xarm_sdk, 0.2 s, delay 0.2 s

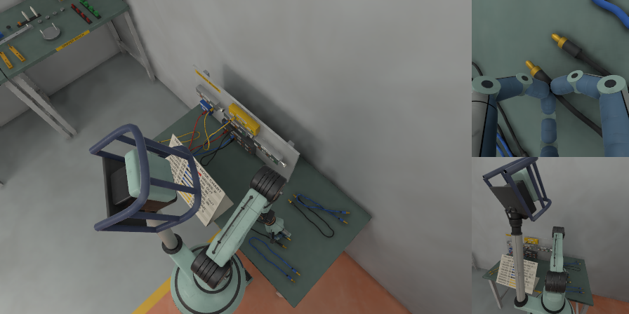R 337 -100 793, 13 -57 -81, -18 79 -58, 4, tips 0 -10 129, 10 3 133, -8 2 133. Base. Camera 6 -140 2278, 28 32 -90, 72 -70 -2
arm.set_servo_cartesian([336.5, -99.8, 793.3, -144.3, 0.2, -167.0])
arm.set_gripper_position(23)
arm.move_thumb(0.0, -10.3, 129.2)
arm.move_index(10.4, 3.4, 132.6)
arm.move_middle(-8.3, 2.1, 133.2)
base.move(0.0, 0.0, 0.0)

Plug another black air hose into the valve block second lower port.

arm.set_servo_cartesian([345.3, -79.9, 859.5, -141.4, -0.1, -163.4])
arm.set_gripper_position(0)
arm.move_thumb(0.0, -6.6, 127.8)
arm.move_index(-2.6, -1.0, 123.5)
arm.move_middle(5.2, -3.2, 123.1)
base.move(0.0, -0.1, 0.0)
